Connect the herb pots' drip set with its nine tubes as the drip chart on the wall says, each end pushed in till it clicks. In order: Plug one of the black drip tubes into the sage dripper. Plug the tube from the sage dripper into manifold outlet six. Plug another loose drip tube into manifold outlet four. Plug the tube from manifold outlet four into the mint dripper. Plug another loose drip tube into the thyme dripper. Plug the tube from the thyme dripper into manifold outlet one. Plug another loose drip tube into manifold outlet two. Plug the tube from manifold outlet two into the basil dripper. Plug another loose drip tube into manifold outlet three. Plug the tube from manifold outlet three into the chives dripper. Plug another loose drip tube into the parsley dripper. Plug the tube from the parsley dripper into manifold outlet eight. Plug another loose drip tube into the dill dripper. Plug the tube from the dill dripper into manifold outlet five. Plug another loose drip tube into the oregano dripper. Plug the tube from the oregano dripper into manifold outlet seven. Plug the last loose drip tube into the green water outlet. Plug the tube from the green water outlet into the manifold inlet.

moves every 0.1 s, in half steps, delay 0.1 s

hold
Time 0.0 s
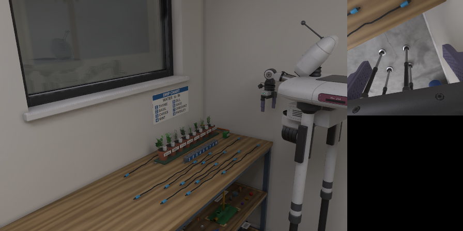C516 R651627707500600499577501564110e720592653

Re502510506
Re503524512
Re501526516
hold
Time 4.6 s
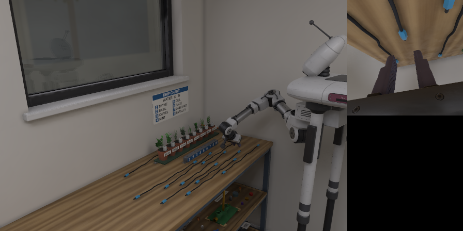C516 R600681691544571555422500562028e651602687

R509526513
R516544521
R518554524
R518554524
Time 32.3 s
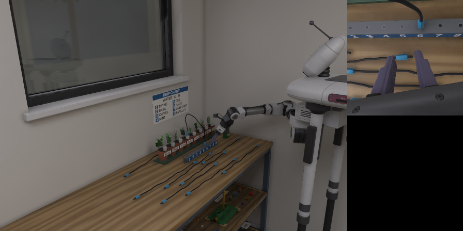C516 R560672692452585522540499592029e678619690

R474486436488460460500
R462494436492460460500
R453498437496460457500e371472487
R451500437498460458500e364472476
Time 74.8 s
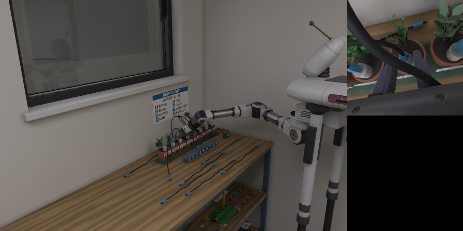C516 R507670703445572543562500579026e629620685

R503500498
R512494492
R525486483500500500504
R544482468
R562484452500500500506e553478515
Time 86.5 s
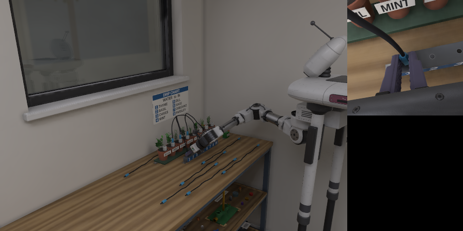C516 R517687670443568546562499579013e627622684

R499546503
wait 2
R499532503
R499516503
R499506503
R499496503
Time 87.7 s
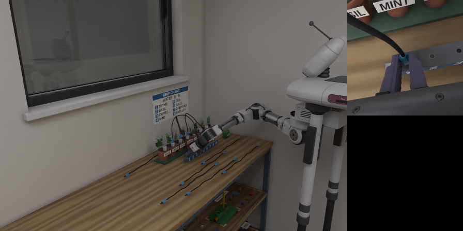C516 R517687670445571544562499578013e627621684

hold
hold
hold
R500500500500500500513
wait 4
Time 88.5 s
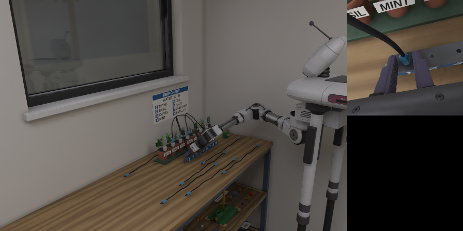C516 R517687670445571544562499579026e627621684

hold
R503496498
R512488492
R523478484499498498500
R538468477497494495500
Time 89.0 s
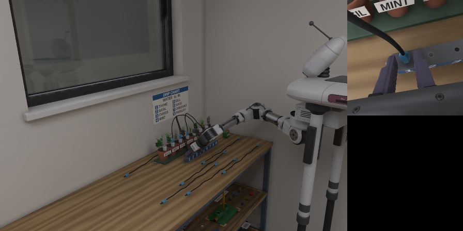C516 R518685669445571544562499579026e628621684

R548462475493488490503e540460509
R557460474489482483500e554454512
R560460479487474477500e560452510
R560462489483466471500e560456508
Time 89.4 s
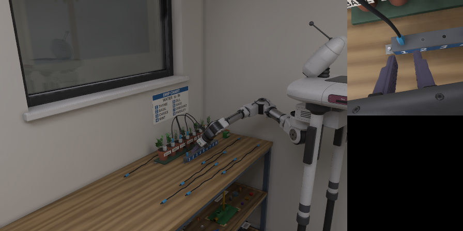C516 R529677664447578535554498584026e635614686

R555466497481462465500
R553472503483460461500
R552480509488458460500
R552490516489458459500
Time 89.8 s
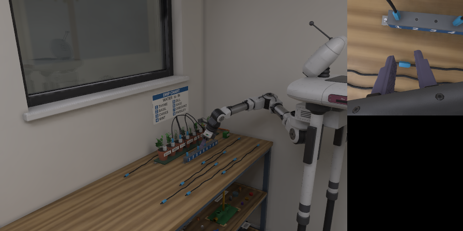C516 R540671663462591513529498596029e646607687

R552498523491458458500
R550504532494458458500
R549510537498458458500e479496494
R548514540501458458500e473492492
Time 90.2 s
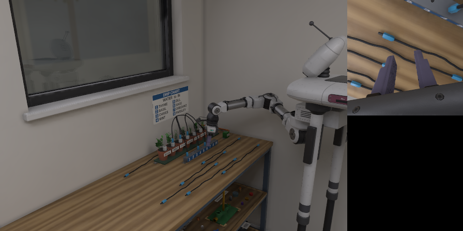C516 R552671670491600500496499600029e645607687

R548514540506460458500e469488489
R548514540509460460500
R548512540512458461500
R548512540515458461500
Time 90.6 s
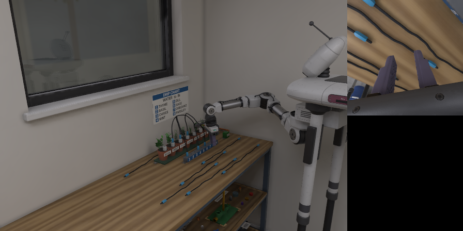C516 R561673678518598507467500594029e640605686

R548514540518458462500
R547516538520460462500e478484488
R544520538523460466500e479482487
R539526534525460466500
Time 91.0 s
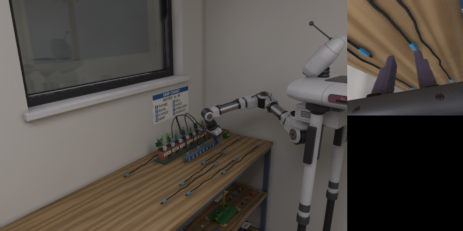C516 R571677686538588527441500581029e636602683

R532534529525460469500
R522536522524464474500
R516534516521472481500
R509526511516480487500
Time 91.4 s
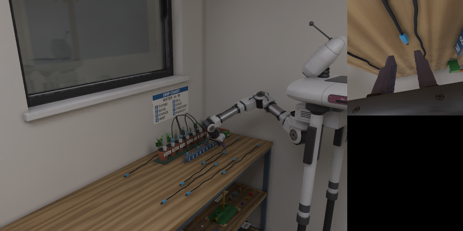C516 R576684690543574551423500564029e631603682

R504518507510488493500
hold
R500502500502498499500
hold
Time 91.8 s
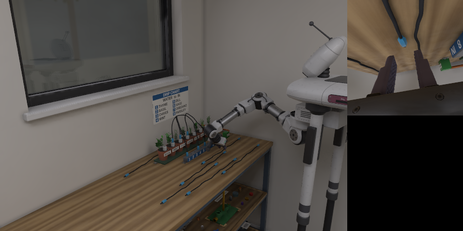C516 R577686691542571557420500559029e630604682

hold
R506514506
R513530513e506508506
R521544520
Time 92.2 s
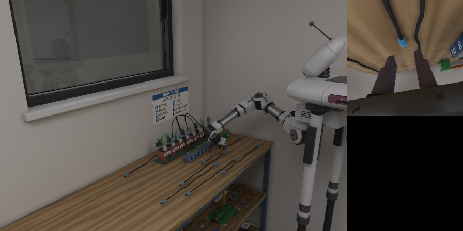C516 R577688692542570557419500559029e630604682

R521546520
R517538515498500501500
R508522509
R502510503
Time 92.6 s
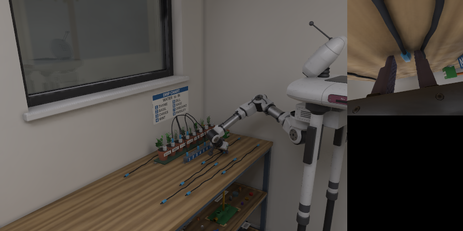C516 R581696695542571557419500559029e632608684

hold
hold
R501506502500500500471
hold
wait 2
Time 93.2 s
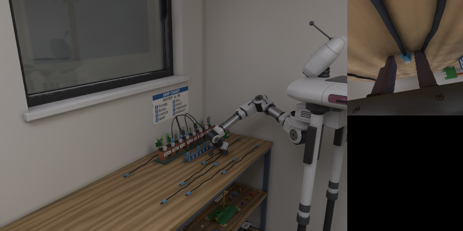C516 R581696695542571557419500559029e632608684

hold
hold
R498502504
R497488502
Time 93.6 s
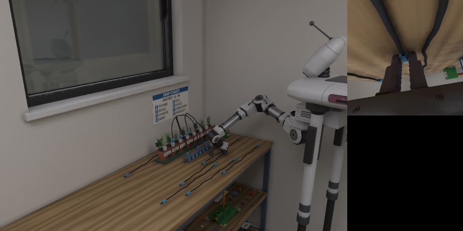C516 R581696695542571557420501559013e632608684

R498470501
R500456500e511468495
R502456499e508470494
R500472500e504480495
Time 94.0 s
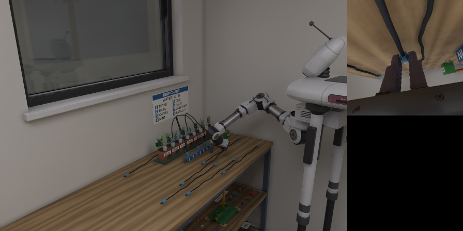C516 R581690696542571557419500559013e633605683

hold
hold
hold
R496494498497504502500
R491488494493510507500
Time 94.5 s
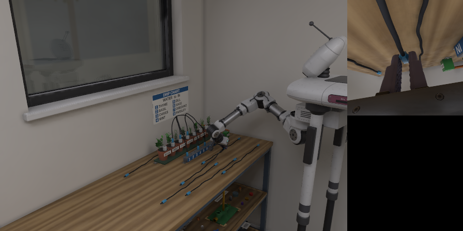C516 R581687696542571557419500559013e634603683

R483478489486518512500
R477472484481526518500
R470466477478534524500
R467464472476540528500
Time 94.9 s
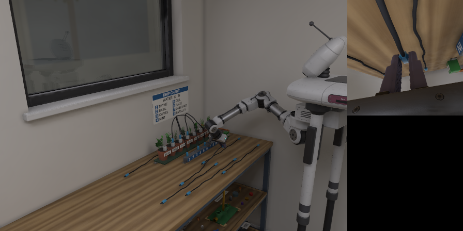C516 R577683693542580543429500570013e636603684

R465466466473542532500e522500507
R466474460476542536500
R468482452481542537500
R471488445482542538500
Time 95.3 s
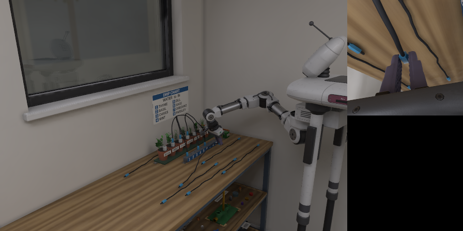C516 R571677687533592520449499586013e640603685

R471490442485542539500
R472492444488542539500e545506511
R471492442491542540500e543500507
R471492445494542542500
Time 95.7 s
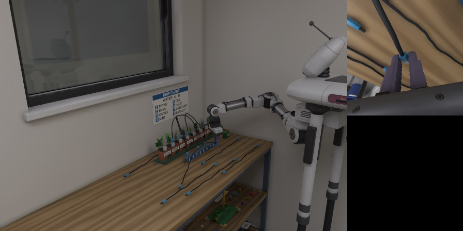C516 R564674674507600503481499598013e650605688

R468494449497542543500
R466496453500542543500
R461500466503542541500
R456502481508542540500
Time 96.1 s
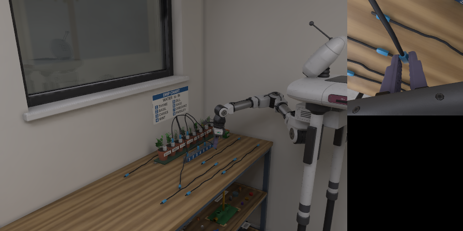C516 R559673665482598503508498600013e656605689

R451508499509542539500
R446512509512542540500e479500497
R442514517516542538500e463508498
R440512518519540535500e448520498
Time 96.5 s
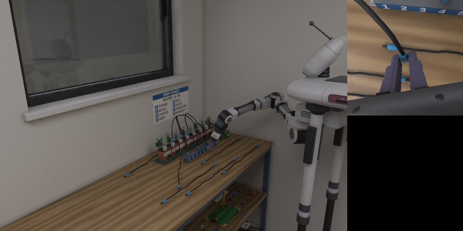C516 R549674664459589518537498593013e655606689

R439514524517534529500e444530499
R441514530516526523500e445528496
R441514537510518515500e451526494
R443514541506510508500e457520493
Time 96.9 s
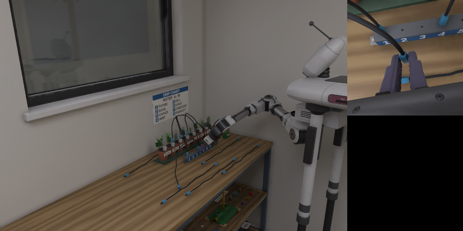C516 R537677668448576539558498581013e644610688

R449514539
R457512533501502502500
R471508524
R481506518
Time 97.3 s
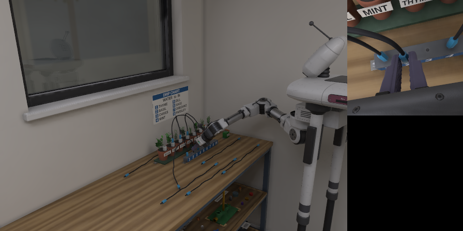C516 R526680676447573543562498579013e637614687

R489502509
hold
hold
hold
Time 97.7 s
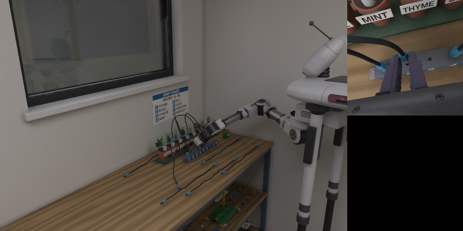C516 R524681678447573543562498578013e636616687

hold
hold
hold
hold
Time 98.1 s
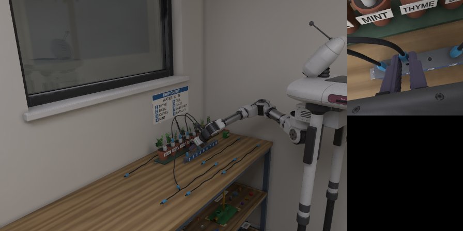C516 R524681678447573543562498578013e636616687

R502506499
R501512497499498503500
R501518497
R500522500
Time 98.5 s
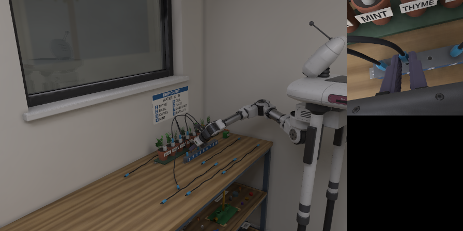C516 R524682678446573543562499579013e636618687

R500524500
R500522500
R500528500
R500530500
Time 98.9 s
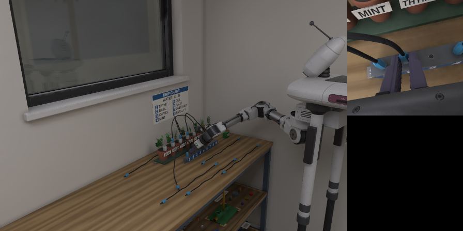C516 R524685678445572543561499579013e636620687

R499534503
R499538503
R499538503
R499536503
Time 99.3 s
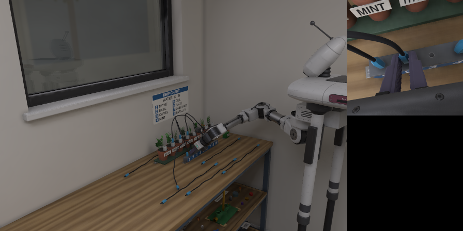C516 R524687677444570544561499579013e636622688

R499540503
R499542503
R499546503
hold
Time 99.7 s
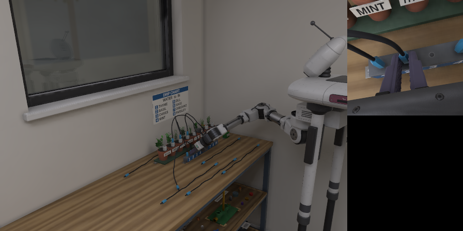C516 R524687677443570544561500579013e636623688

hold
hold
R499548503
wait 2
R499532503
R499516503
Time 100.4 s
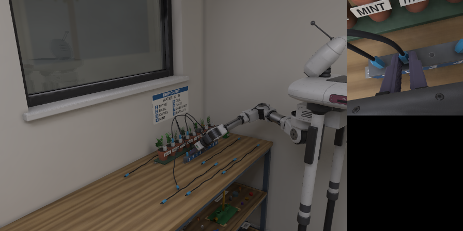C516 R524687677443569545561500579013e636623688

R498506501
R498498501
R498496501
hold
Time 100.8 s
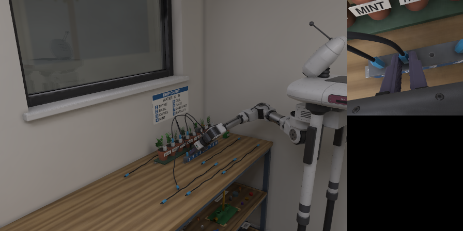C516 R524687677446572543561500579013e636622688

hold
R500496500500500500513
hold
hold
hold
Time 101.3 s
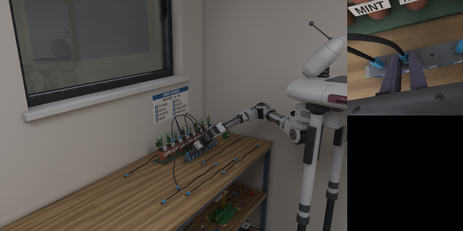C516 R524687678446573543561500579018e636622688

hold
hold
R505498497
R513490491e504486499
R525478476498502497500e510474501
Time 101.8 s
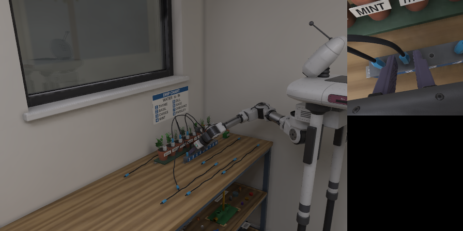C516 R524686677446573543561499579026e636621688

R535466459496504493500e509466499
R540452442489508488503e497458492
R541444425482514481500
R527446410475518473500
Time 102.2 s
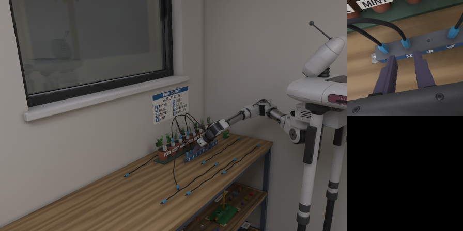C516 R530679670450576542564499577026e638615687

R505456400469522468500
R483472396464526464500e403490456
R464488392459526465500e390506446
R448500390456526467500e391522441
